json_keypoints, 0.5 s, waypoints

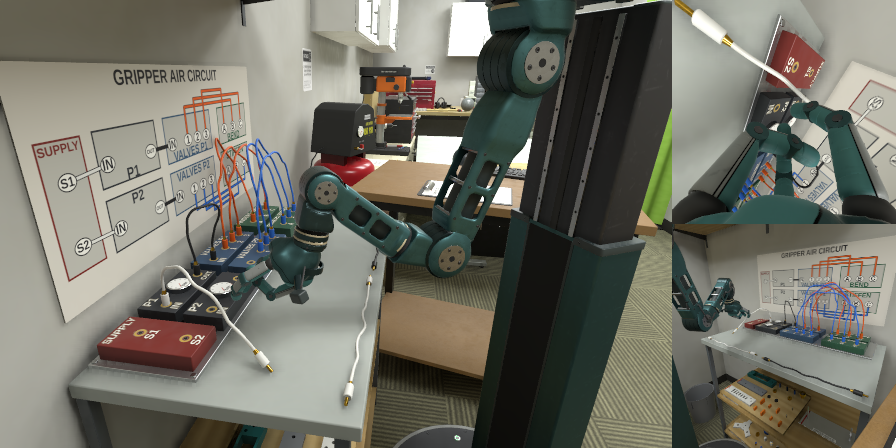R 546 -66 971, 73 -29 -62, 49 -40 77, 28, tips 0 29 106, 16 9 153, -16 9 152. Base. Camera 588 579 1350, -29 -89 -36, -95 31 0
{"arm": {"points": [458.7, -31.0, 1045.5, 534.1, -56.6, 952.6, 557.6, -75.8, 989.2], "thumb": [0.0, 29.4, 106.4], "index": [15.7, 9.1, 152.7], "middle": [-16.1, 9.3, 152.3]}, "base": [0.0, 0.0, 0.000]}

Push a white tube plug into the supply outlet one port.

{"arm": {"points": [541.6, 82.8, 1041.1, 570.2, 43.9, 928.7, 587.2, 8.8, 955.1], "thumb": [0.0, 29.3, 105.7], "index": [15.7, 8.8, 152.7], "middle": [-15.7, 8.8, 152.8]}}
